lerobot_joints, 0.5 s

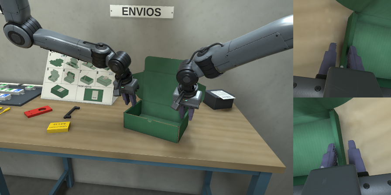R joints 22 50 -76 107 -20 -55 98, 354 -207 89, 38 1 -93, -1 -100 -1, 24. L joints 18 27 -72 99 -13 -71 87, 357 50 92, 38 -1 -93, -1 -100 1, 24. Torso joints 719. Base. Camera -318 -326 435, 84 37 -38, 42 -91 3
{"right_j1.pos": 22.2, "right_j2.pos": 50.3, "right_j3.pos": -76.0, "right_j4.pos": 107.0, "right_j5.pos": -19.6, "right_j6.pos": -55.5, "right_j7.pos": 98.3, "right_grip.pos": 25, "left_j1.pos": 18.3, "left_j2.pos": 27.1, "left_j3.pos": -72.4, "left_j4.pos": 98.9, "left_j5.pos": -13.3, "left_j6.pos": -70.6, "left_j7.pos": 86.5, "left_grip.pos": 25, "t1.pos": 718.9, "forward.pos": 0.0, "left.pos": 0.0, "turn_left.pos": 0.0}

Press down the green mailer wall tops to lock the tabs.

{"right_j1.pos": 21.1, "right_j2.pos": 55.3, "right_j3.pos": -72.6, "right_j4.pos": 111.8, "right_j5.pos": -23.7, "right_j6.pos": -54.0, "right_j7.pos": 101.0, "right_grip.pos": 26, "left_j1.pos": 13.3, "left_j2.pos": 29.2, "left_j3.pos": -65.2, "left_j4.pos": 102.9, "left_j5.pos": -17.4, "left_j6.pos": -72.9, "left_j7.pos": 86.2, "left_grip.pos": 46, "t1.pos": 717.5, "forward.pos": 0.1, "left.pos": -0.1, "turn_left.pos": 0.0}
